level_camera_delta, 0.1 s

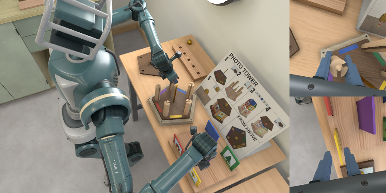R 188 882 277, 4 100 3, 92 -5 39, 26. L 145 937 736, 39 90 19, 43 0 -90, 26. Base. Camera 1052, -1 83 56, 100 1 0

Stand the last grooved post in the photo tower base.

R502501500500500500500 L501508501500500500475 B500500500
